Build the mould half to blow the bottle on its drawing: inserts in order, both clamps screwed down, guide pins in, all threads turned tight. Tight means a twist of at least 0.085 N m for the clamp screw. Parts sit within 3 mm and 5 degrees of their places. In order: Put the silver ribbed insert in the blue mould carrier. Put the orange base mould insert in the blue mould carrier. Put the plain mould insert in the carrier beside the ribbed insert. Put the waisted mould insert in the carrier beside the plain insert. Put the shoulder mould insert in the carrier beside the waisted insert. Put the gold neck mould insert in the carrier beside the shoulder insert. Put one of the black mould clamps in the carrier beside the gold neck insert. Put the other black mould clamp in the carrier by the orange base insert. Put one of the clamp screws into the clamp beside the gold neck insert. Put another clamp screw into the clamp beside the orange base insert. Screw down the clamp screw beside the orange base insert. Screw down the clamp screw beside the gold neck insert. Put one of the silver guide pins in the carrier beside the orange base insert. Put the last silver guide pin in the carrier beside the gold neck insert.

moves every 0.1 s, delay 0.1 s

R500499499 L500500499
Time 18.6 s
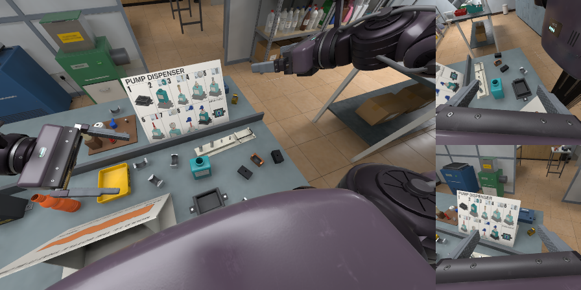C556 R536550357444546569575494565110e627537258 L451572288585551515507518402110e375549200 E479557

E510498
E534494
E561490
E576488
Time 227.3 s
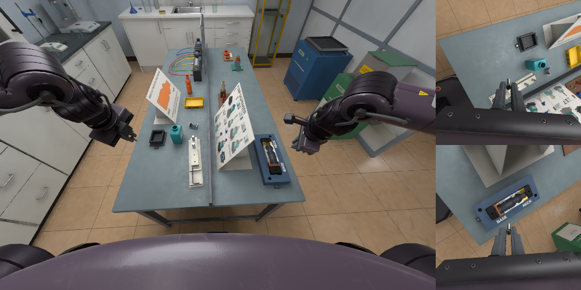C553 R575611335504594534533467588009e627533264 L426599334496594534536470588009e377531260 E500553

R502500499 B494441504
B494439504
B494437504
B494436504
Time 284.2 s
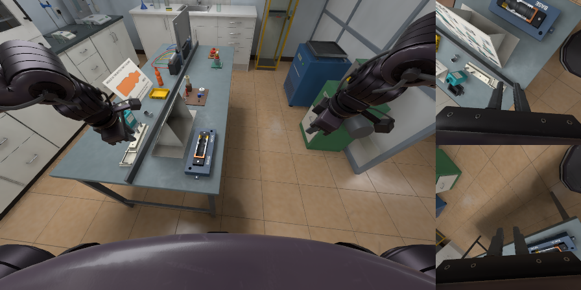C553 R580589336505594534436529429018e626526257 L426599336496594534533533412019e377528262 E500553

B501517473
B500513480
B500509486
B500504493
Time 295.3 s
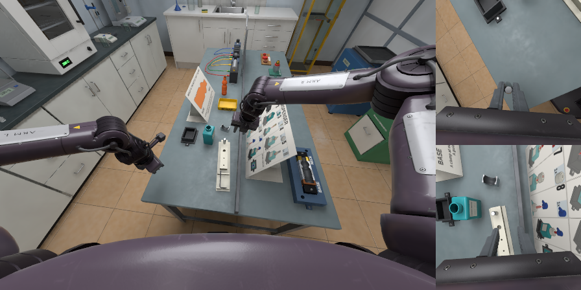C553 R525638375489595528599513496034e578536309 L435639329496594534570527434015e379543270 E500553

R476532518504471494500e468533511
R479531516504473494500e468533508
R482526513503477495500e470532504
R487518509502484497500e478527501
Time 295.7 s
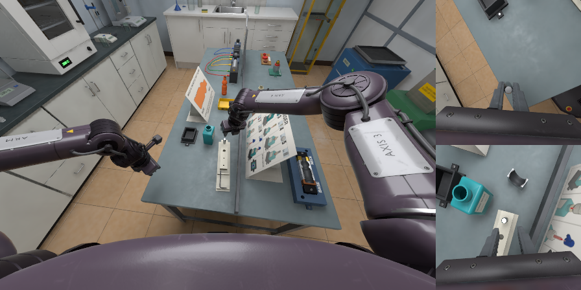C553 R514652382486595527592503538034e564550312 L434639329496594534570527434015e379544269 E500553

R493511505502491499500
R498505501502495499500
hold
R501499499
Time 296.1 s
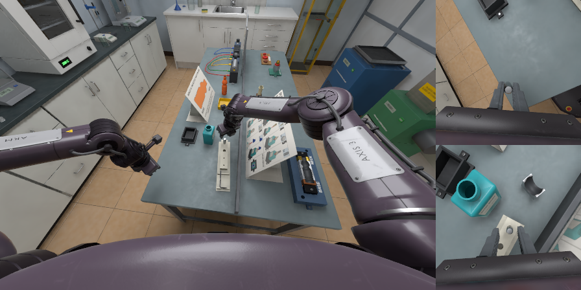C553 R511657385485595527586499551034e561553312 L434639329496594534570527434015e379544269 E500553

hold
hold
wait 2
R502499498 L502499499
R503499498 L503499499
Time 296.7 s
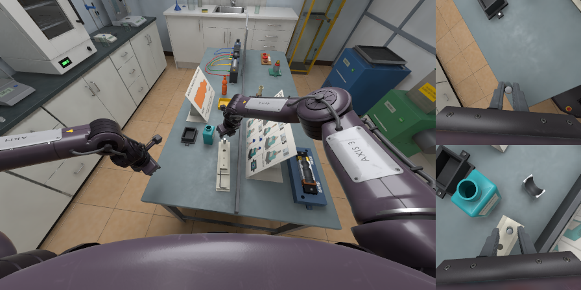C553 R511657385485595527586499550034e561553312 L434639329496594534570527434015e379544269 E500553

hold
hold
hold
R501503498
R501507498499500501500
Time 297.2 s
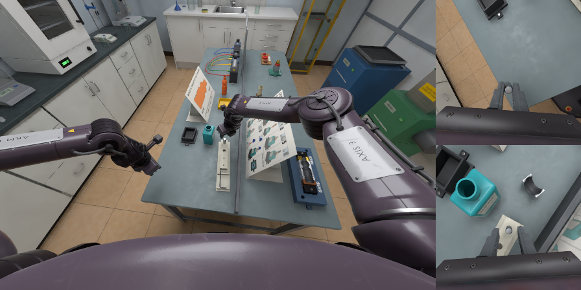C553 R512657385485595527586499550034e561554312 L435639329496594534570527434015e379544270 E500553

R501511498
R501514499
R502515499
R502513498
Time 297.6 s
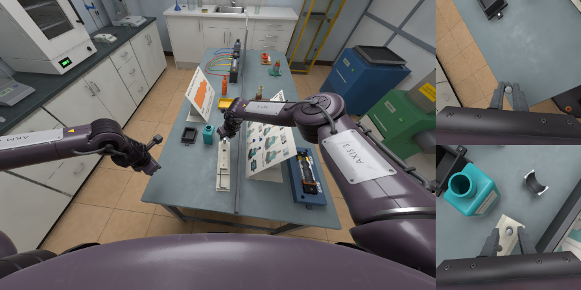C553 R512663385484595526586501550034e559558312 L435639329496594534570527434015e379544270 E500553

R501509498
R501505498
R501502498
hold
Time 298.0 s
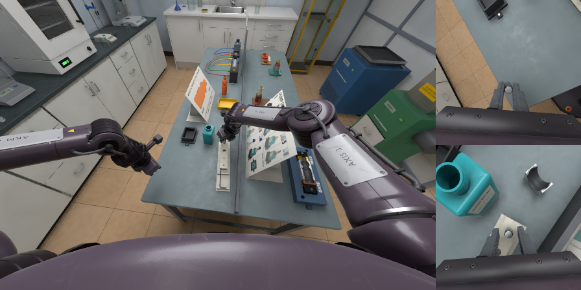C553 R511667385484595526586501550034e558561312 L435639329496594534570527434015e379544270 E500553

hold
R501499499500500500466
hold
hold
hold
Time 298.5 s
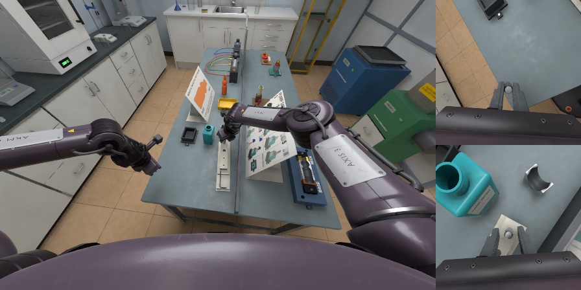C553 R511667385484595526586500550030e558561312 L435639329496594534570527434015e379544270 E500553

hold
hold
R502498498 L501498499
R502496498e500504499 L500494499
